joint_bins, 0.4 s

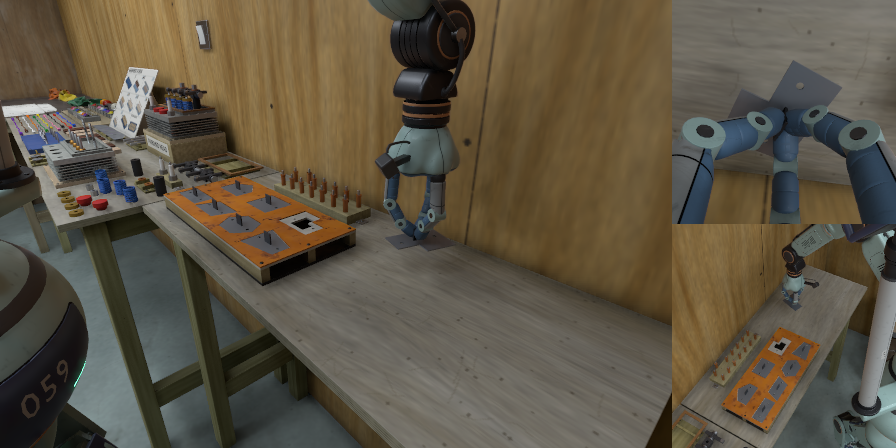R joints -24 38 96 -5 39 -82, 470 214 45, 0 0 -100, -33 95 0, 0, tips 0 -8 145, 5 4 145, -5 4 144. Torso joints 279. Base. Camera 343 -292 289, 2 91 -42, 100 -3 -2

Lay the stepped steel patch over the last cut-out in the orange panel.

109 118 150 124 117 49 64 128 128 128 128 128 128 128 128 128 128 128 128 128
